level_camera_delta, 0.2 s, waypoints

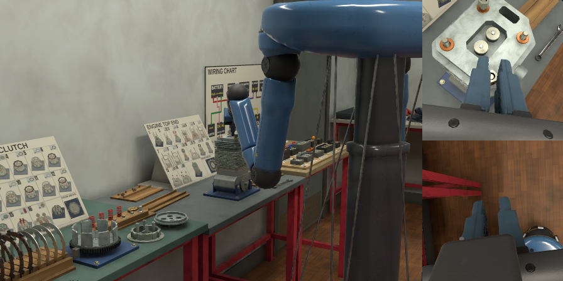R 653 425 2146, 7 86 51, 89 18 -42, 17. L 96 310 2053, 1 71 71, 100 1 -2, 12. Base. Camera 1349, 0 17 99, 100 0 0

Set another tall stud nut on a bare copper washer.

R499500500 L500500500500500500510 B499500500
